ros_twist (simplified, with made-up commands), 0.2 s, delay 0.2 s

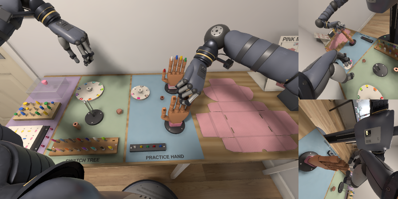R 440 25 208, -15 56 -82, -97 -26 0, 13, tips 14 28 105, 19 65 107, 7 45 63, -10 43 57, -22 41 51. L 440 410 276, 0 0 -100, -8 100 0, 28, tips 15 -25 125, 24 -68 125, 7 -69 125, -10 -40 66, -21 -39 60. Base. Head 19 50. Camera 123 25 548, 61 21 -77, 32 -95 0

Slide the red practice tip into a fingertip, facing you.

right_twist: {linear: {x: 0.000, y: 0.002, z: 0.015}, angular: {x: 0.00, y: 0.00, z: 0.00}}
right_gripper: {position: 0.014}
right_thumb: {thumb_x: 0.005, thumb_y: -0.002, thumb_z: 0.002}
right_index: {index_x: -0.003, index_y: 0.003, index_z: 0.005}
right_middle: {middle_x: 0.000, middle_y: 0.002, middle_z: 0.008}
right_ring: {ring_x: 0.000, ring_y: -0.003, ring_z: 0.010}
right_little: {little_x: 0.000, little_y: 0.000, little_z: 0.000}
left_twist: {linear: {x: 0.000, y: 0.000, z: 0.000}, angular: {x: 0.00, y: 0.00, z: 0.00}}
left_gripper: {position: 0.028}
left_thumb: {thumb_x: 0.000, thumb_y: 0.000, thumb_z: 0.000}
left_index: {index_x: 0.000, index_y: 0.000, index_z: 0.000}
left_middle: {middle_x: 0.000, middle_y: 0.000, middle_z: 0.000}
left_ring: {ring_x: 0.000, ring_y: 0.000, ring_z: 0.000}
left_little: {little_x: 0.000, little_y: 0.000, little_z: 0.000}
cmd_vel: {linear: {x: 0.000, y: 0.000}, angular: {z: 0.00}}
head: {pan: 0.00, tilt: 0.00}
